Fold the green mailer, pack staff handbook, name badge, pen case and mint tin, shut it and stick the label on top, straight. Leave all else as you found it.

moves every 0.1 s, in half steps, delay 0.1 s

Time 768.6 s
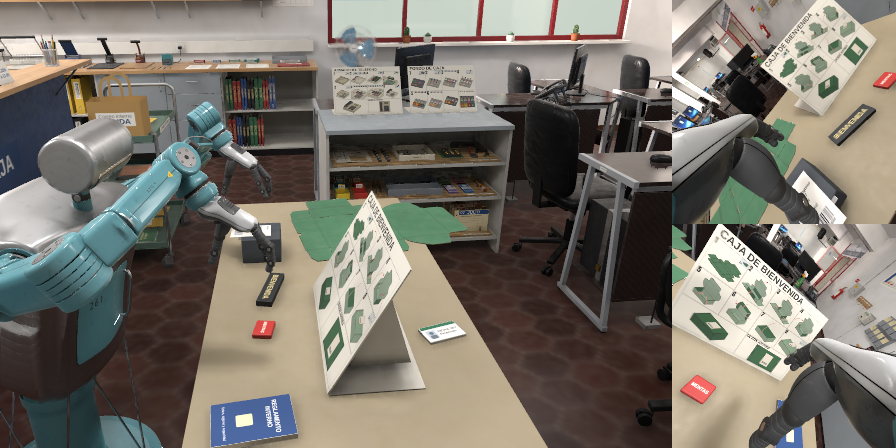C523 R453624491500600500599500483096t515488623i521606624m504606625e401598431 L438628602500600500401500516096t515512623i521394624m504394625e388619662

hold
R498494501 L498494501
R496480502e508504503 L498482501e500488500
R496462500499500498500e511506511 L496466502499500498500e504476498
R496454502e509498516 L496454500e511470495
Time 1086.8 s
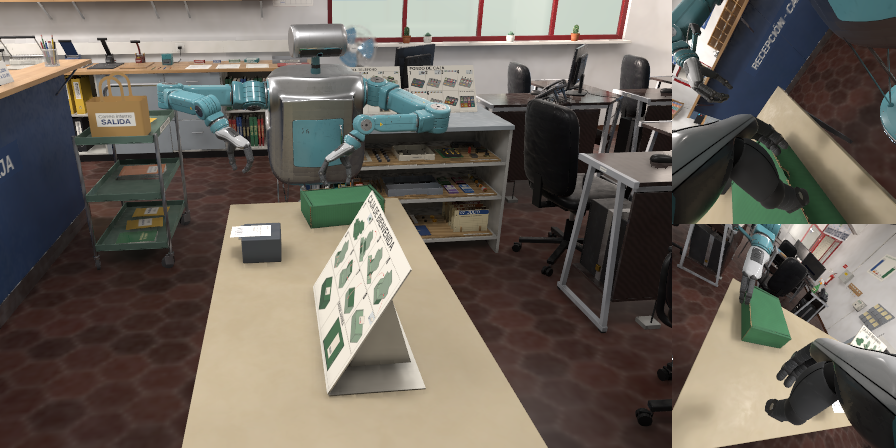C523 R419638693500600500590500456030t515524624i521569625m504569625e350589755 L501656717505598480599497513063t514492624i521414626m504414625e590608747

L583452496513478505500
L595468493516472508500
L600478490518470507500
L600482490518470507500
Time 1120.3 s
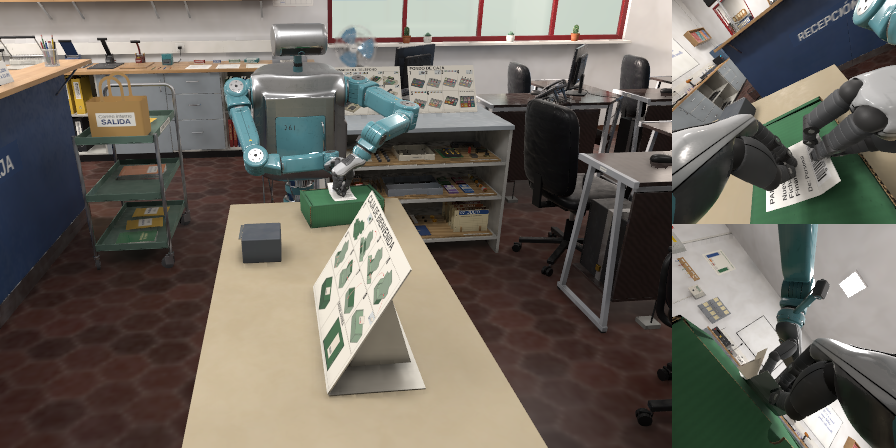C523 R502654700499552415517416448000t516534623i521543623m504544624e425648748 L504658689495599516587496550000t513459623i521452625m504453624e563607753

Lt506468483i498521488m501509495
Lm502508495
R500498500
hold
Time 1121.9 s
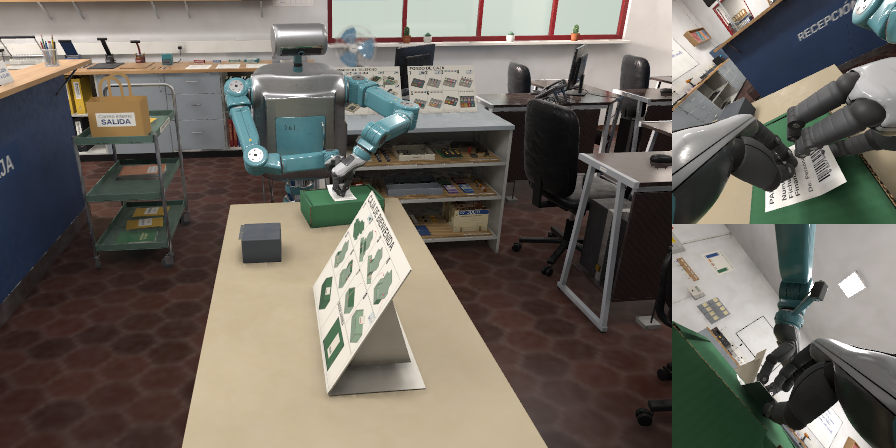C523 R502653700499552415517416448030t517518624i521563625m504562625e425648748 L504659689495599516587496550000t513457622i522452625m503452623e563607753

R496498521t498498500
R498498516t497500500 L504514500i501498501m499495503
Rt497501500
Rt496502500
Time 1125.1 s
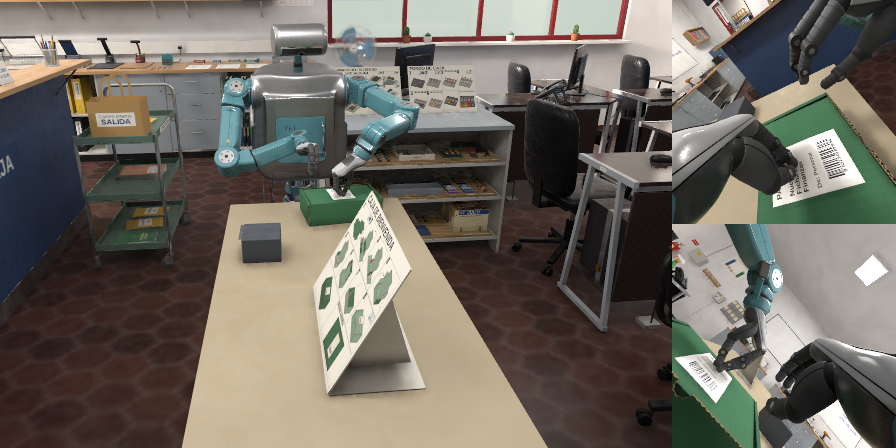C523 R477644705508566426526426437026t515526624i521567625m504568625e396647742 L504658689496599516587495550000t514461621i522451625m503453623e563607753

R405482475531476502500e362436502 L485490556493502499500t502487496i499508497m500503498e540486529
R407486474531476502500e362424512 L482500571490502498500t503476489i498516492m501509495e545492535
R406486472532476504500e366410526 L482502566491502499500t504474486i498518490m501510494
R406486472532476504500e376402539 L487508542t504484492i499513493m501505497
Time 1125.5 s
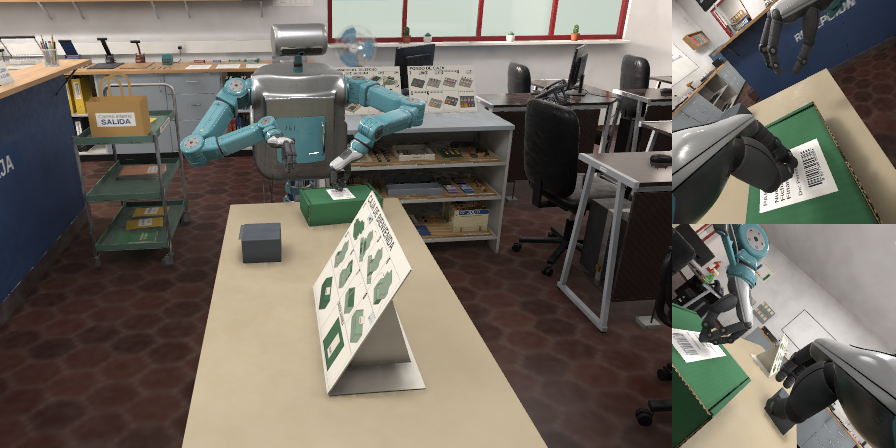C523 R457640701518581445539442428026t515526624i521567625m504568625e367634742 L502656698497599512587496549000t513456620i521452625m502451624e570604758

R411486474529478503500e396406546 L496514517500502500500t504493496i503506497m502503499
R443492483520488500500e438440533 L499520503t503501499i505501500m501500500
L500520500t503507501i505497502m501498501
L500512500
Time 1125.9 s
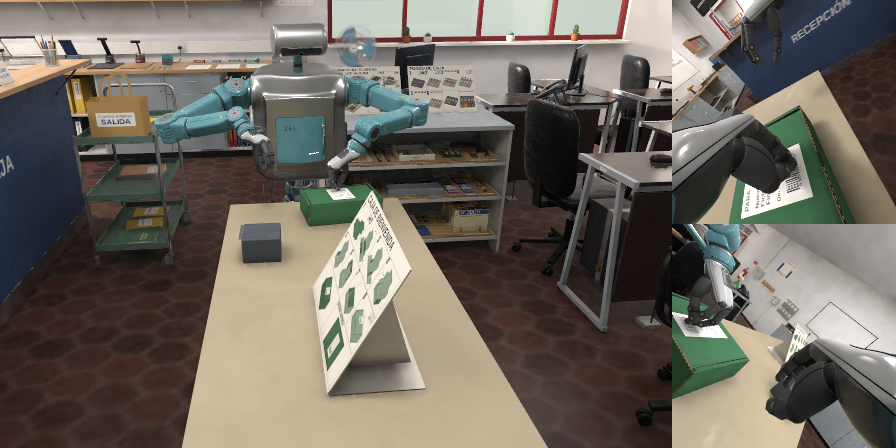C523 R441638696523590464551457425026t515526624i521567625m504568625e347617750 L500659704498599510587497548000t512455619i522453624m503450625e573605760

R500502500502500499500
Lt500497499i499504499m500499501
L503506501t502482493i498512494m500504498
L503482501t503471486i497520489m501508496
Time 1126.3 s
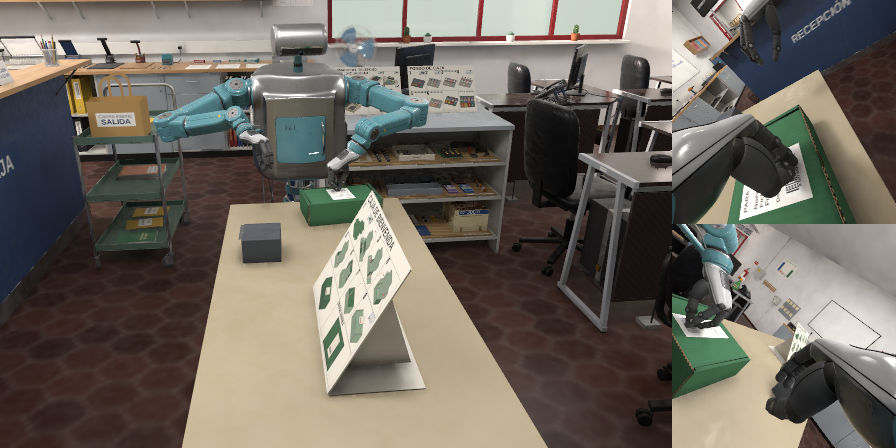C523 R440638697524591465551458425026t515526624i521567625m504568625e346616750 L500659703497600510587498548000t513460620i523450626m503451624e573606760

L503456501t503476488i497515491
L500458500t502487494i498507496m502505498
Lt502496498i502503500m502503499
Lt500503500i502497502m502501500
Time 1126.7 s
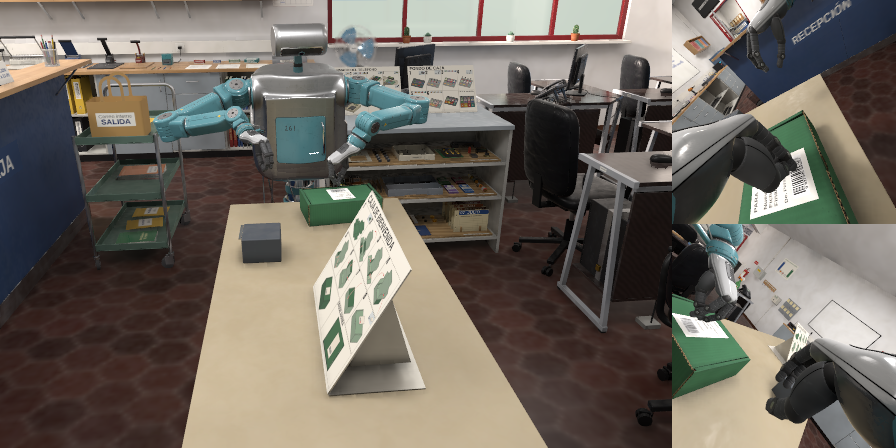C523 R440638696524591465551458425026t515526624i521567625m504568625e346616750 L501653704497599510587497548000t512452618i521456622m502451624e573603760

Lt498510503i500493503m501499501
Lt498508502
hold
hold
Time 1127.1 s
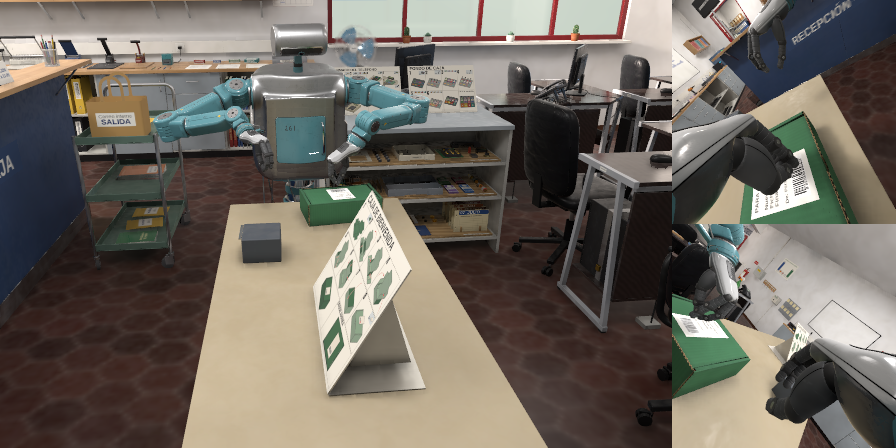C523 R440638696524591465551458425026t515526624i521567625m504568625e346616750 L500653704497599510587497548000t512458620i524451625m504450625e573603760

Lt501489496i498508497m500505497
R499500503 Lt504476490i497517492m501509495
Lt505471486i496520489m501511494
Lt504481491i500513493m501508496
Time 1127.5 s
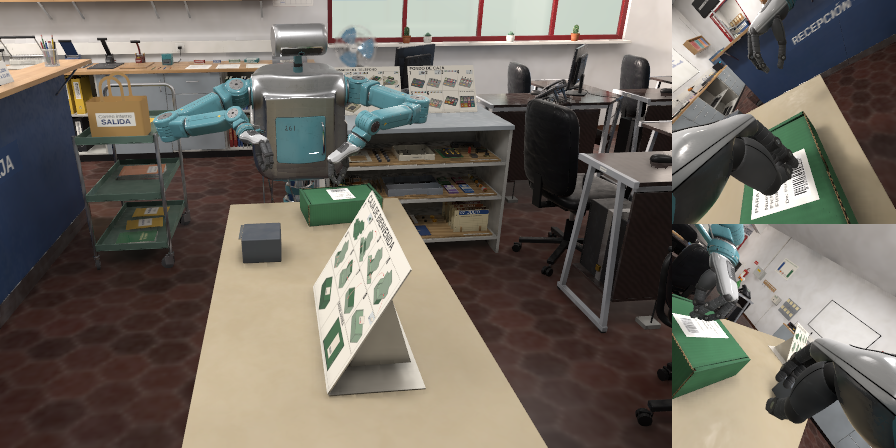C523 R440638697524591465551458425026t515526624i521567625m504568625e346616751 L501653704497599510587497548000t512455619i521454624m503450625e573603760

Lt505488495i504506498m502506497
Lt503496498i504499501m502503498
Lt502501499i504498501m501503499
Lt500509502i501482505m501507492
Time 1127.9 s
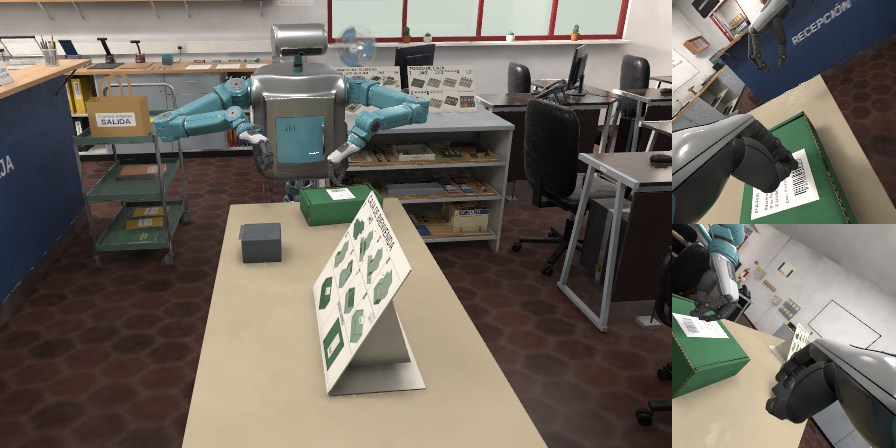C523 R440638697524591465551458425026t515526624i521567625m504568625e346616751 L500653704497599510587497548000t511454619i523456624m503449625e573603760

Lt498531506i500462506m503513476
Lt494550503i498447501m504509461
Lt495550498i495459497m502500460
Lt503532496m499496477
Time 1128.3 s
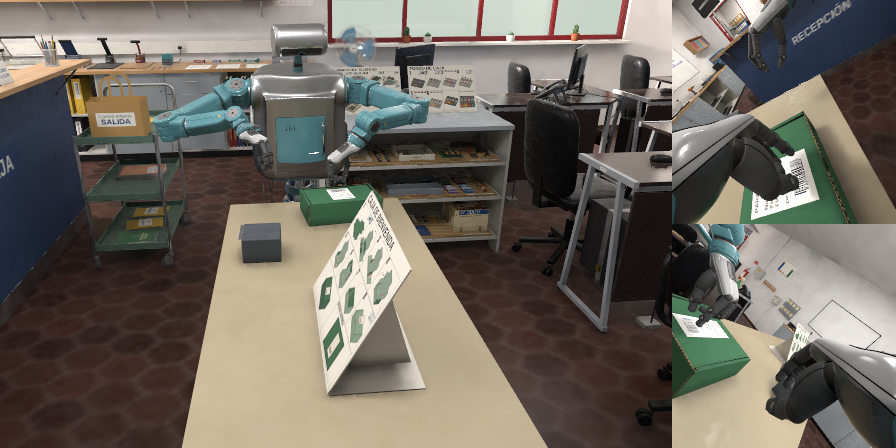C523 R440638697524591465551458425026t515526624i521567625m504568625e346616751 L500653704497599510587497548026t509483625i523422630m506462601e573603760

Lt504513497i496485495m499497492
Li497491497m500499496
Lt501501500
Lt502499501i498496498
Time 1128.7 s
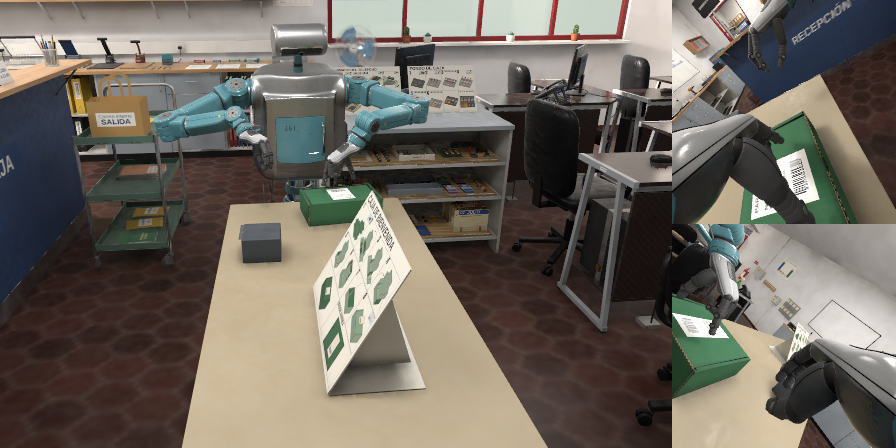C523 R440638697524591465551458425026t515526624i521567625m504568625e346616751 L500653704497599510587497548071t511513621i518398625m505457577e573603760

Lt503498502i499500500
L501502502499496498500t503487502i499504501
L503504503497490499500t502489502i499506501
L506506504497484499500i499504501
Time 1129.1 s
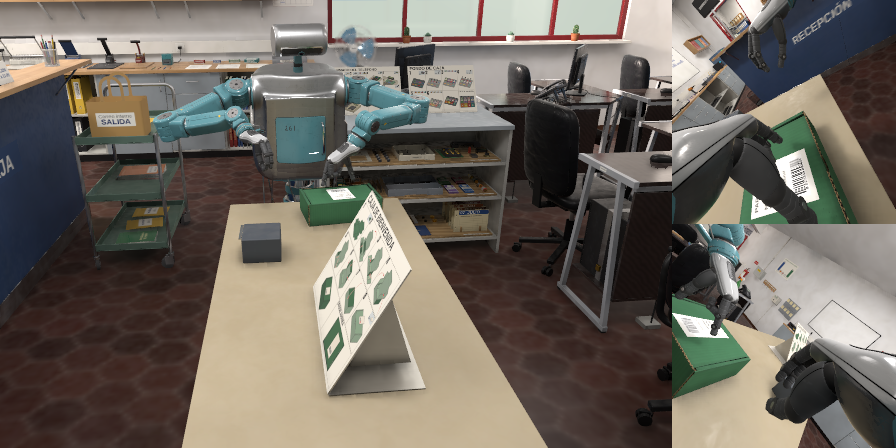C523 R440638697524591465551458425026t515526624i521567625m504568625e346616751 L501653704498599510587497549068t513510623i516397625m506456575e573603760

L508508503497484499500t501494500i499506500m500500499
L506508504497484499500t501494500
L506508504497484499500t500495499
L506508504497484499500t500495495i500504500
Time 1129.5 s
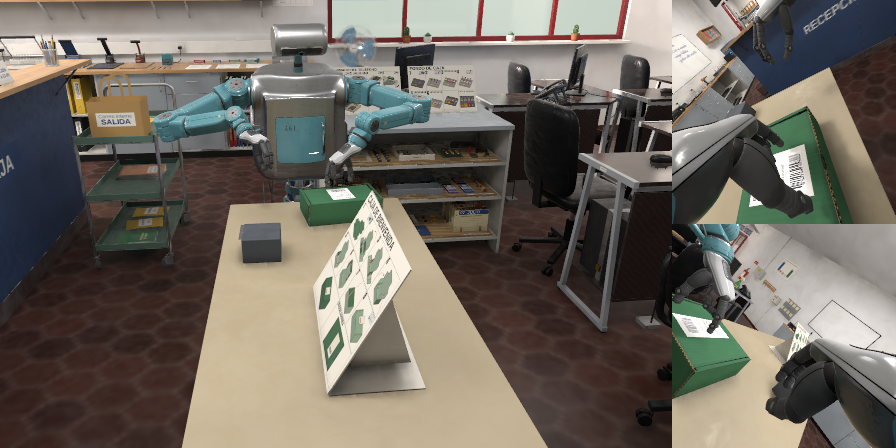C523 R440638697524591465551458425026t515526624i521567625m504568625e346616751 L502654704498600508581497559052t515498624i515405626m506456574e576603762

L506508504497484499500t500495493i500505499
L506508504497484499500i500505498
L506508504497486497500t500496493i500505493e508494508
L506508504497486497500t500495491i500504492e508494508
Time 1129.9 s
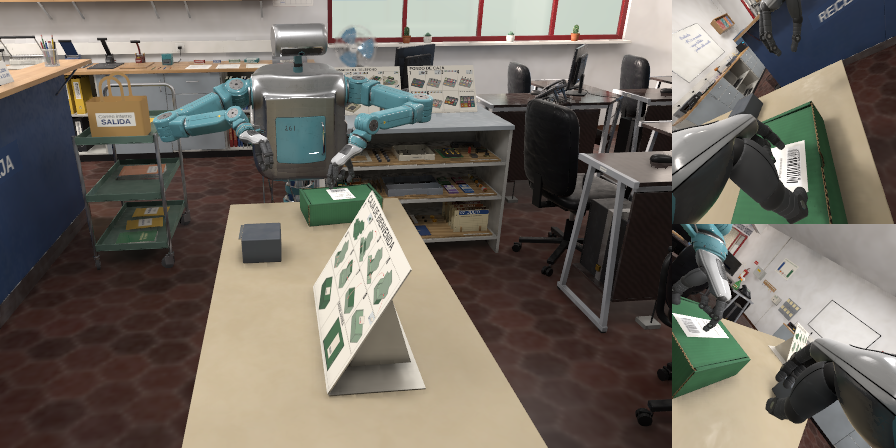C523 R440638697524591465551458425026t515526624i521567625m504568625e346616751 L503656705498600506573498568043t515492618i515411625m506456574e578603764

L506508504497484499500t500494491i500504492e505498507
L506508504497484499500t500494493i500504492
L508508503497484499500t501495496i501504492
L506508504497484499500t501496498i501504493
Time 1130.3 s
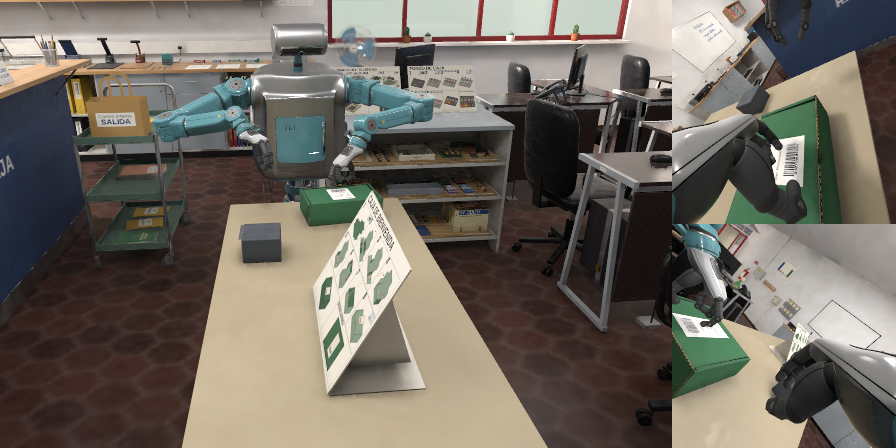C523 R440638697524591465551458425026t515526624i521567625m504568625e346616751 L505658706499600503565498576033t516485608i515418614m506456574e579602766

L506508504497484499500t501495499i501505496
L506508504497486497500i500505498
L506508504497486497500t500497500i500504500
L503508503497488499500i500505500
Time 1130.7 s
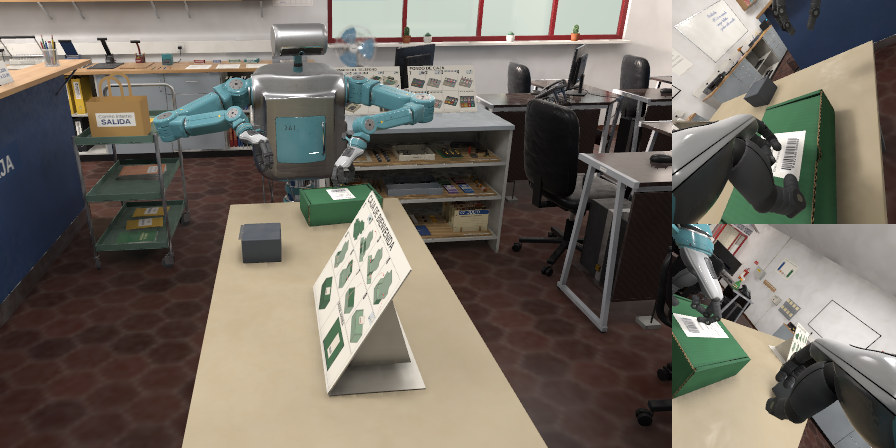C523 R440638697524591465551458425026t515526624i521567625m504568625e346616751 L506659706499600501556499583024t517479606i516424607m506456574e580604767

L503512501t500499500i500505500
L500514500t500499500i500505500
L500514500t500503500i501505500
L504510483i501505500
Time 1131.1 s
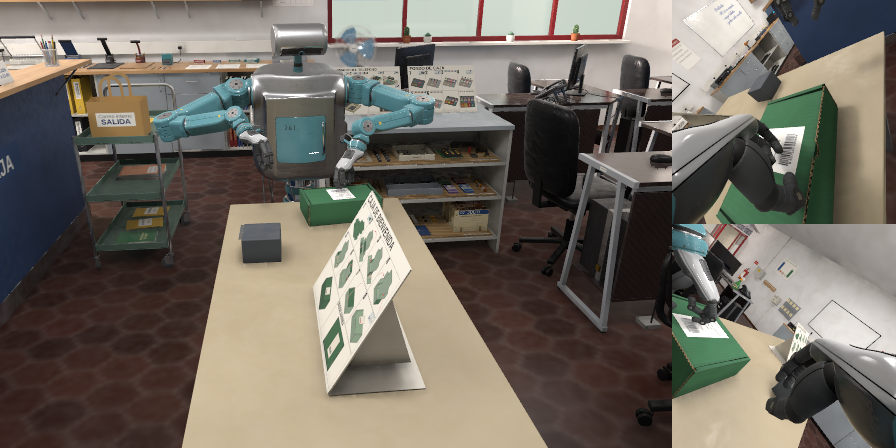C523 R440638697524591465551458425026t515526624i521567625m504568625e346616751 L507662707500600500552500586020t517477606i517430608m506456574e580605768

L512504456i501505500
L516500435i501505500
L518496429i500505500e478490473
L516496430i500505500e478488473
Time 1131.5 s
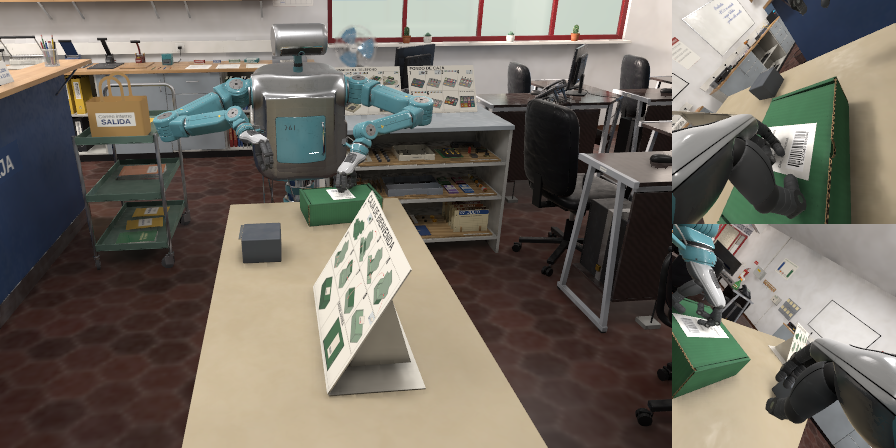C523 R440638697524591465551458425026t515526624i521567625m504568625e346616751 L508663699500600500552500586020t517480606i518435608m506456574e577606765

L517498432i500505500
L498500444i501505500
L468500466i501505500
L457500501i501505500
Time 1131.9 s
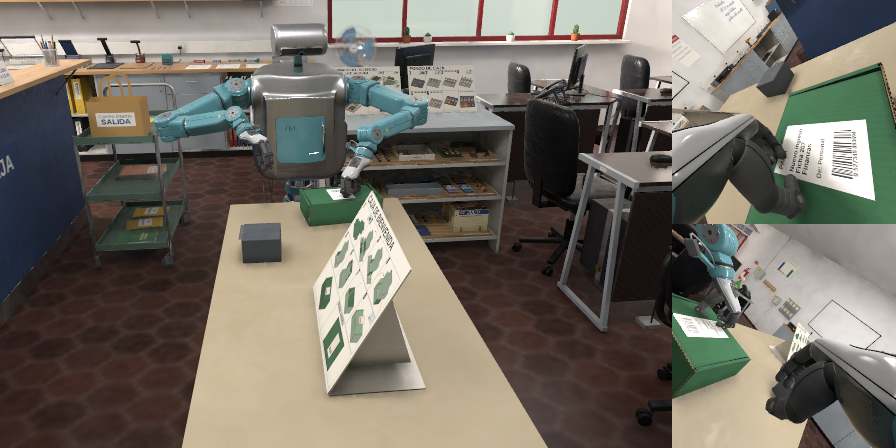C523 R440638697524591465551458425026t515526624i521567625m504568625e346616751 L511663685500600500552500585017t517481606i518441608m506456574e572604759

L469500539i500505500
L481502562i500505500
L484502570t500495499i500504497m500500499
L481502569t500498500i500502499m500500501
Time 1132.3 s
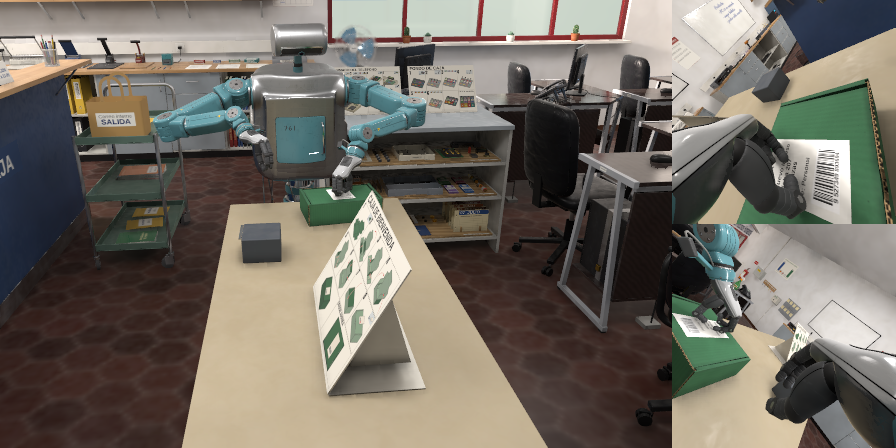C523 R440638697524591465551458425026t515526624i521567625m504568625e346616751 L504663691500600500552500586014t517481606i519447608m506456574e571605759

L481502569t500496500i500501500m500500501e519500520
L473502548t501496501e503500503
L458500513e478502479
L463500474t501495500
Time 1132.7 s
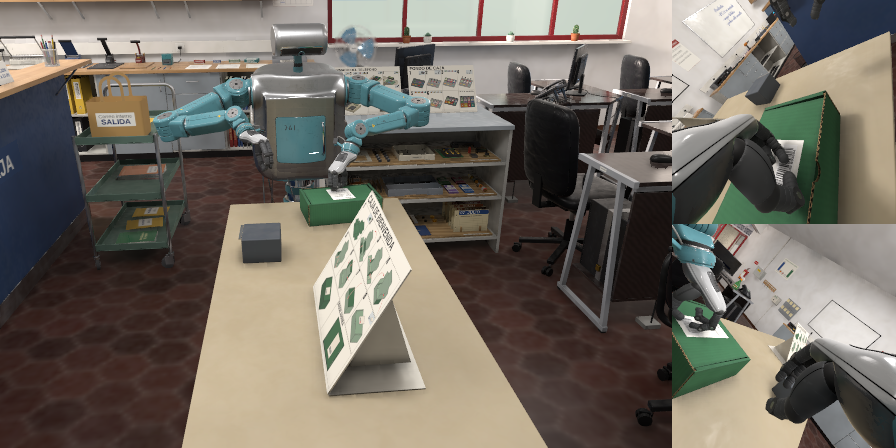C523 R440638697524591465551458425026t515526624i521567625m504568625e346616751 L500663704500600499552501586008t517476606i519449608m506457574e575606762

L488498446t500495500
L511498434t500495500
L519498431t500495500
L519498431t500495500
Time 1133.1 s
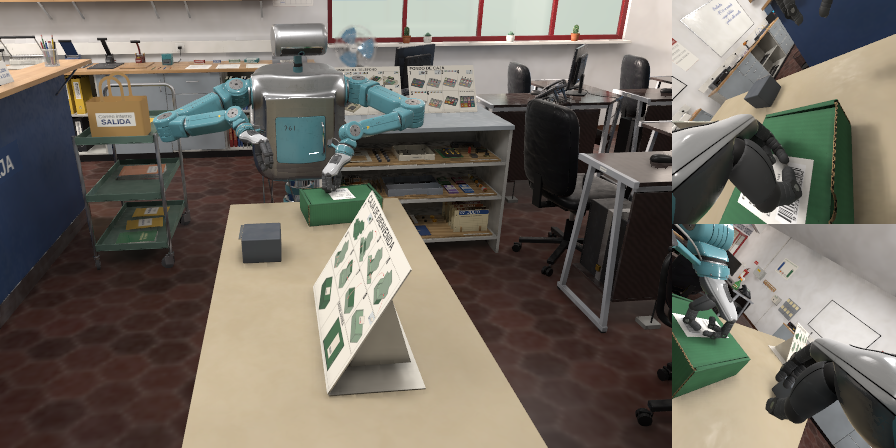C523 R440638697524591465551458425026t515526624i521567625m504568625e346616751 L496663695500600500552500586002t517470607i519449608m506457574e569606757

L517498432t500495500
L513474449t500495500
L504438474t500495500e494464490
R500500500 L502434495t500495500
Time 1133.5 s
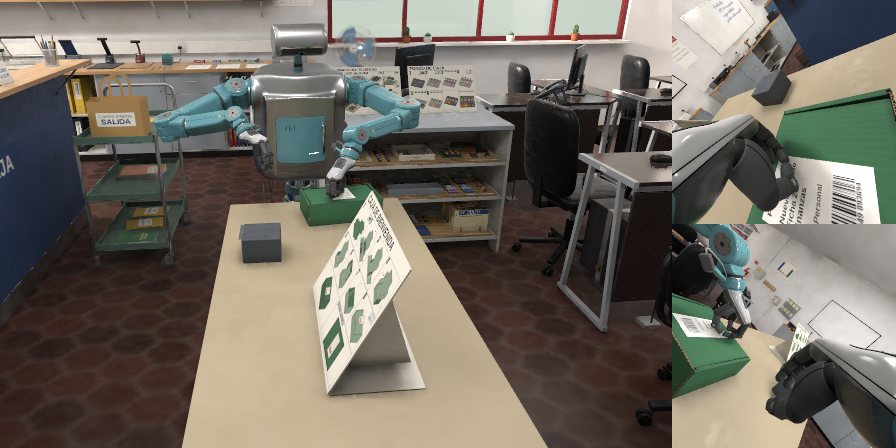C523 R440638697524591465551458425026t515526624i521567625m504568625e346616751 L499661682500600500552500585000t518464607i519449608m506457574e564605753

L501466502t500495499
Lt501496497i501505497m500500499
Lt501498498i501503498m500500497
hold
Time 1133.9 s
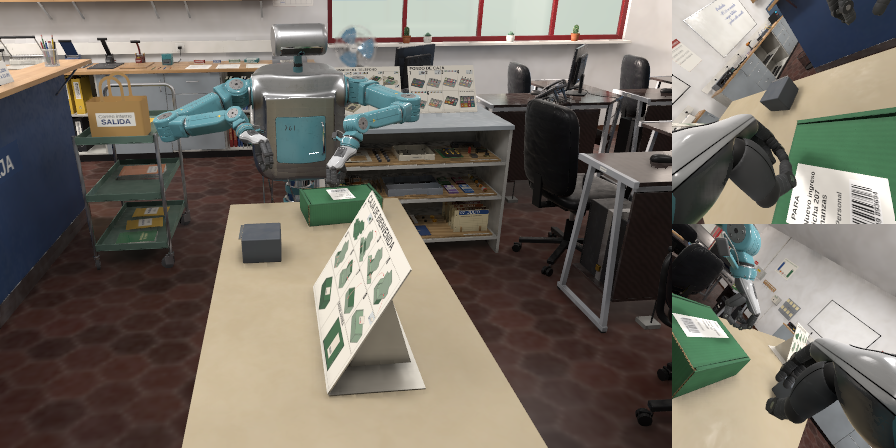C523 R440638697524591465551458425026t515526624i521567625m504568625e346616751 L500652681500600500552500585000t517460607i519448608m506457574e564600753

L505496507t500499499i500501499m500500498
L526486535500502500500t499506503i499493502
L546474563t497518504i497480504m500500502
L557470578500504500500t498525503i496474503
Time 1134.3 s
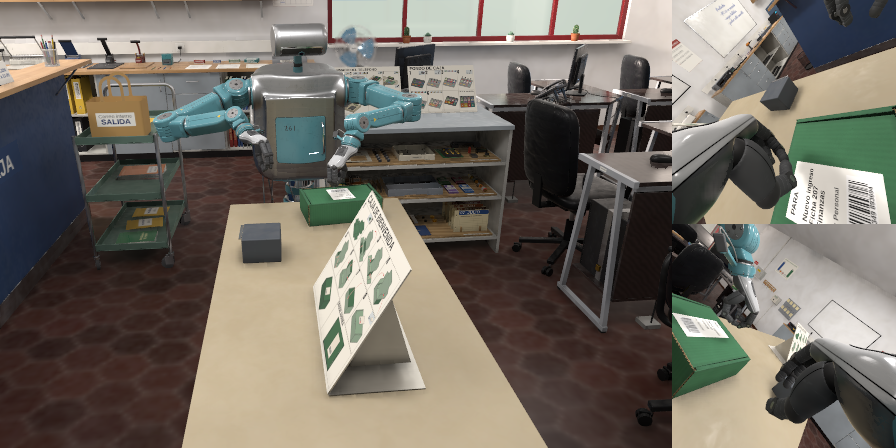C523 R440638697524591465551458425026t515526624i521567625m504568625e346616751 L501651684500600500552500585000t518461607i519448608m506457571e567600755

L558468580i497479501
L558468580502504499500i498488499m500500502
L558470580502504499500m500500501
L559470579502506499500e551480580
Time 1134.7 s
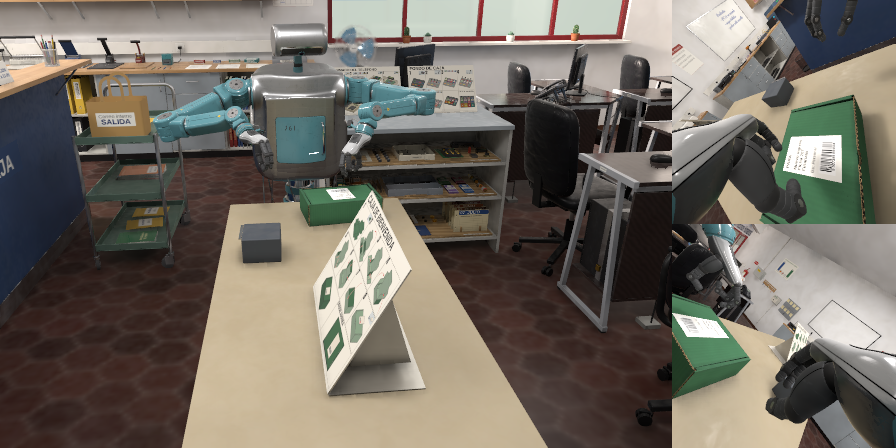C523 R440638697524591465551458425026t515526624i521567625m504568625e346616751 L513645700500600499554501584031t516485610i515421611m506457574e582597769

L558470580e547480586
L558468580503504501500
L558468580503504501500
L559470579502504499500
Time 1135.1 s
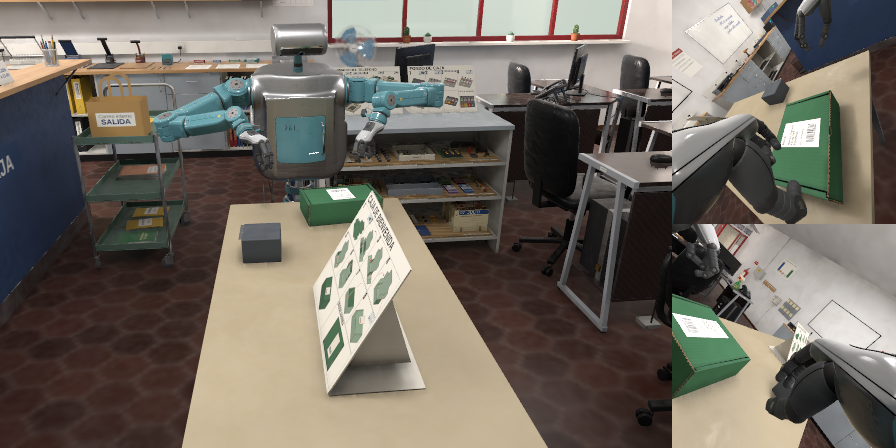C523 R440638697524591465551458425026t515526624i521567625m504568625e346616751 L525638717500600499557501582033t516486610i515419610m506457574e592594787

L553472573502504499500
L532482545
hold
hold
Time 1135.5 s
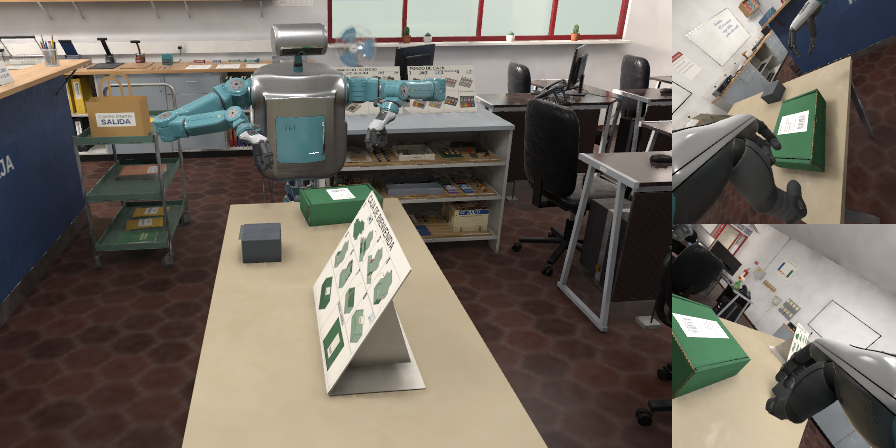C523 R440638697524591465551458425026t515526624i521567625m504568625e346616751 L536633731500600500558500581033t516486610i515419610m506457574e596593805

L500500500
hold
hold
hold
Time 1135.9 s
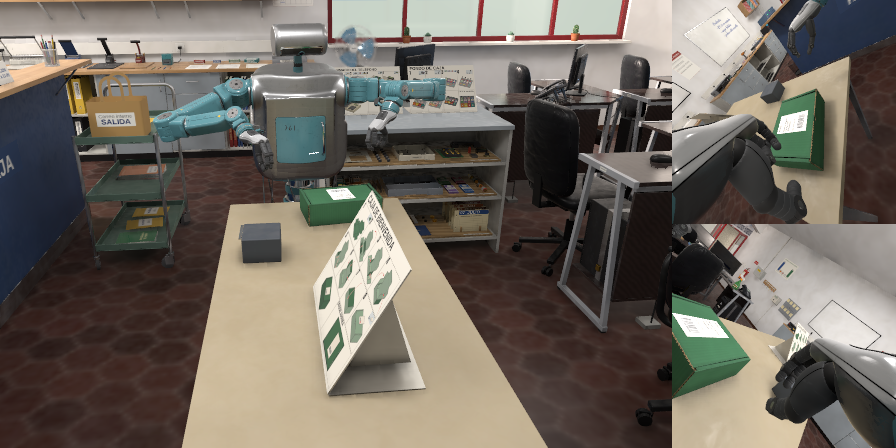C523 R440638697524591465551458425026t515526624i521567625m504568625e346616751 L536633731500600500559500581033t516486610i515419610m506457574e596593805

hold
hold
hold
hold
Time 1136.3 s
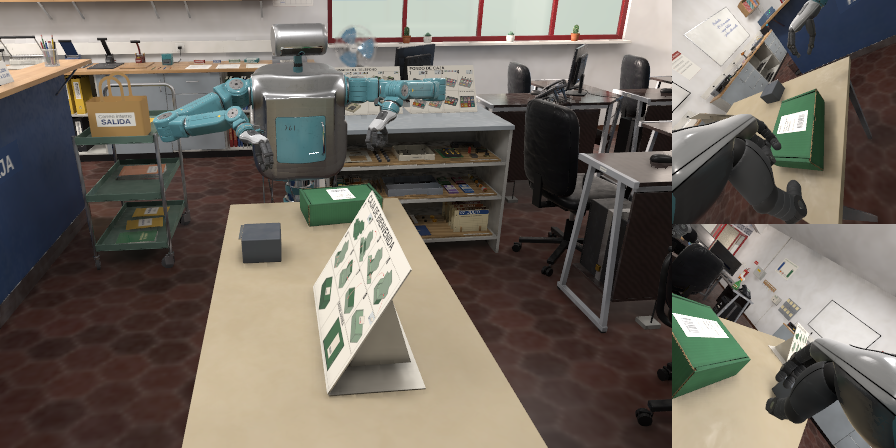C523 R440638697524591465551458425026t515526624i521567625m504568625e346616751 L536633731500600500559500581033t516486610i515419610m506457574e596593805

hold
hold
hold
hold
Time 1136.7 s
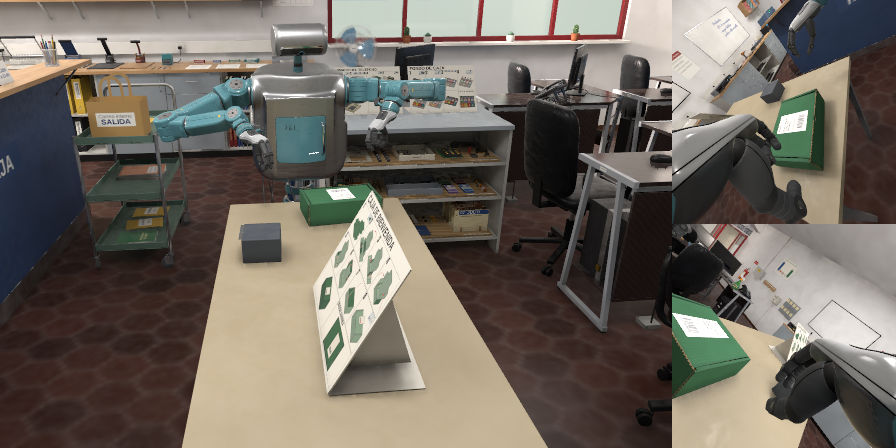C523 R440638697524591465551458425026t515526624i521567625m504568625e346616751 L536633731500600500559500581033t516486610i515419610m506457574e596593805

done
